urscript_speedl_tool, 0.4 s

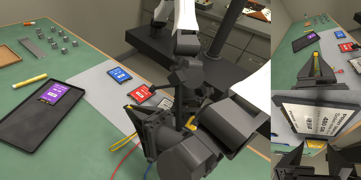R 226 457 358, 50 78 -38, 60 1 80, 75. L 21 313 257, -67 45 59, 71 14 69, 13. Camera 477, 7 69 72, 100 -10 0

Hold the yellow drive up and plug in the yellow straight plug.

speedl(in_tool([0.007, -0.002, 0.011, 0.00, 0.00, 0.00]), a=5) # right
rq_move(0) # right
speedl(in_tool([0.000, 0.000, 0.000, 0.00, 0.00, 0.00]), a=5) # left
rq_move(245) # left
